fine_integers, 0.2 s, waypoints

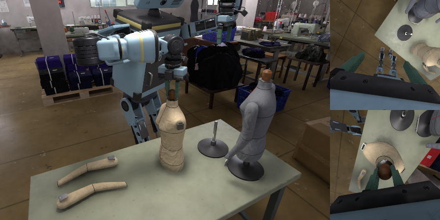R 380 -292 373, 0 0 -100, 98 20 0, 32. L 411 135 543, 0 0 -100, 0 -100 0, 110. Base. Camera 851 -973 733, -53 71 -47, 80 60 0
37967,-29173,37326,19861,24331,61,3176,41070,13531,54272,31406,19,72,11000,0,0,0

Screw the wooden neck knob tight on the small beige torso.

37968,-29173,37036,23142,21226,58,4276,41091,13537,54288,31405,18,76,11000,-9,4,-1
